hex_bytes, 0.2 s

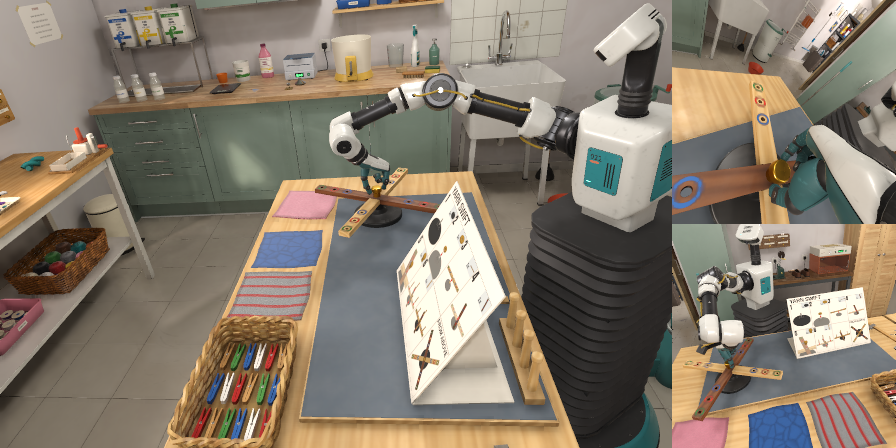R 67 654 1292, 2 100 0, 91 -2 41, 22, tips 15 21 124, 15 73 125, 7 43 72, -10 40 62, -21 39 56. Base. Camera 770, -5 51 86, 100 10 0

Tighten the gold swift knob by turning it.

80580B7FD80C80D2B4C368008008008008008008007FF80D8017FF814800800800800800800
